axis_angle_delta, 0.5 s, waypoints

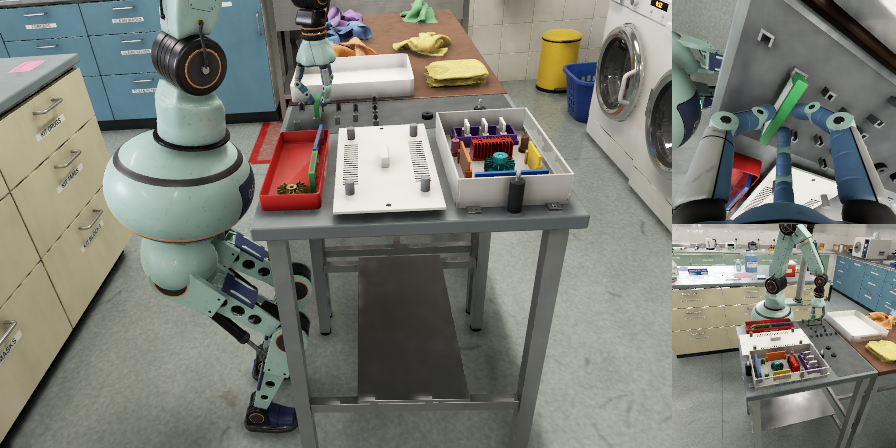R 214 198 49, -1 0 -100, 100 -7 -1, 24, tips 0 -20 147, 17 9 147, -18 10 147. Base. Camera 276 -1119 513, -3 84 -54, 100 -1 -7

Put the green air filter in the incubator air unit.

position: 0.0 0.0 -0.5; rotation: 0.61 -0.78 0.13 0.1; gripper: 1.4; thumb: 0.0 0.2 -0.1; index: -0.3 -0.2 0.0; middle: 0.9 -0.5 -0.1
base: 0.0 0.0 0.0
